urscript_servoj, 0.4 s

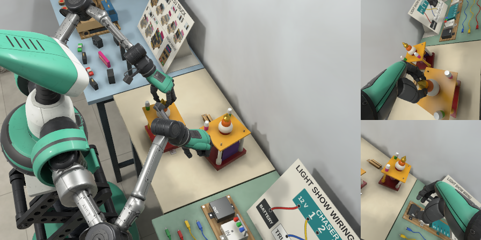R joints 105 86 -69 128 -97 84 -138, 437 -300 283, 0 0 -100, 100 0 0, 25, tips 14 27 125, 24 67 125, 6 67 125, -10 41 66, -21 39 59. L joints 131 40 -109 121 90 -50 40, 438 -1 220, 0 1 -100, -71 71 0, 17, tips 15 -30 124, 25 -63 126, 6 -61 124, -10 -41 57, -22 -41 52. Torso joints 219. Base. Camera 126 -907 1265, 25 59 -77, 92 -39 0
servoj([1.8385, 1.5022, -1.2019, 2.2305, -1.6949, 1.4644, -2.4165]) # right
rq_move(189) # right
set_thumb([0.014, 0.027, 0.125]) # right
set_index([0.024, 0.067, 0.125]) # right
set_middle([0.006, 0.067, 0.125]) # right
set_ring([-0.010, 0.041, 0.066]) # right
set_little([-0.021, 0.039, 0.059]) # right
servoj([2.2904, 0.7042, -1.8967, 2.1116, 1.5631, -0.8794, 0.6943]) # left
rq_move(209) # left
set_thumb([0.015, -0.030, 0.124]) # left
set_index([0.025, -0.063, 0.126]) # left
set_middle([0.006, -0.061, 0.124]) # left
set_ring([-0.010, -0.041, 0.057]) # left
set_little([-0.022, -0.041, 0.052]) # left
set_torso([0.219])
set_base([0.000, 0.000, 0.0000])

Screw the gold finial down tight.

servoj([1.8455, 1.5018, -1.1955, 2.2293, -1.6887, 1.4724, -2.4185]) # right
set_thumb([0.015, 0.026, 0.125]) # right
set_ring([-0.010, 0.041, 0.065]) # right
servoj([1.9531, 0.7060, -1.5957, 1.8453, 2.0412, -1.0570, -0.4663]) # left
rq_move(249) # left
set_thumb([0.018, -0.049, 0.118]) # left
set_index([0.022, -0.051, 0.122]) # left
set_middle([0.006, -0.056, 0.122]) # left
set_ring([-0.010, -0.043, 0.056]) # left
set_little([-0.021, -0.041, 0.051]) # left
set_torso([0.217])
set_base([0.000, 0.000, 0.0002])
